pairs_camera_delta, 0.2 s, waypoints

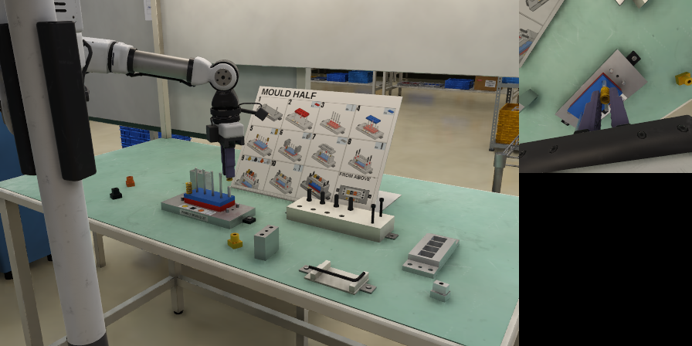R -73 -4 1160, 3 95 30, 37 27 -89, 14. Base. Camera 452, -2 -95 -30

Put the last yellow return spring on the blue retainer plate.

position x=-2 y=+4 z=+3 grip=-7 | base forward=+0 left=+0 turn_left=+0.0
